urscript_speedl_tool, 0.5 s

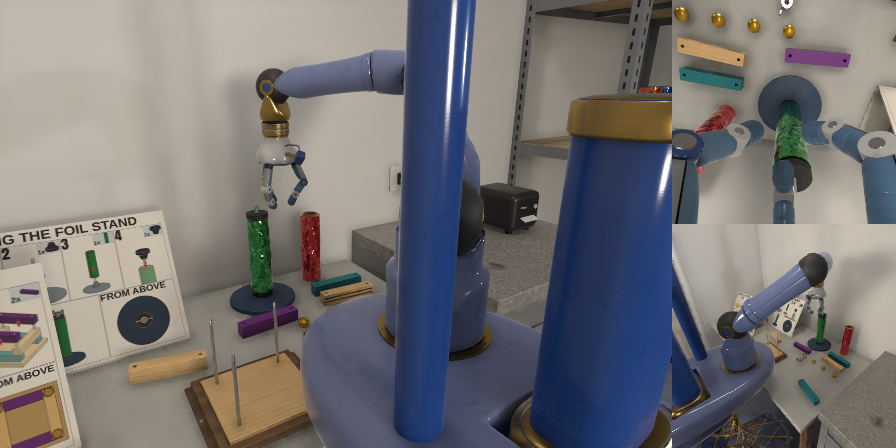R -135 253 973, -1 100 4, -99 -1 -16, 35, tips 0 -27 144, 22 13 144, -21 12 144. Base. Camera 538, 0 30 95, 100 1 0

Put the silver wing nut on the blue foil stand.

speedl(in_tool([0.126, -0.061, 0.216, 0.02, 0.03, -0.95]), a=5)
rq_move(181)
set_thumb([0.000, -0.007, 0.006])
set_index([0.011, 0.007, 0.007])
set_middle([-0.012, 0.009, 0.007])
set_base([0.000, 0.000, 0.000])
